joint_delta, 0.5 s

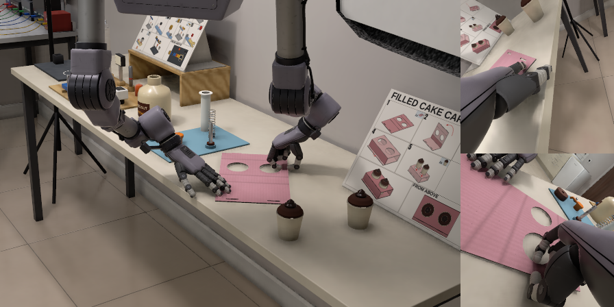R joints 4 3 75 40 -81 -97, 379 -187 3, 2 0 -100, 1 100 0, 6, tips 15 30 110, 22 57 111, 5 44 66, -12 42 59, -28 39 53. L joints -21 -4 78 -143 69 63, 180 40 -23, 0 -2 -100, 15 99 -2, 53, tips 69 -87 86, 31 -149 90, 5 -162 91, -21 -150 90, -44 -123 85. Torso joints 598. Base. Camera -1363 -462 759, 90 23 -38, 26 -97 3

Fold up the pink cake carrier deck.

R383532673581577427494t504523487i499480485m500500499r500500499l500500500 L499492499464486512485t500500500i499504506m500510514r501504506l499498497 B500500500
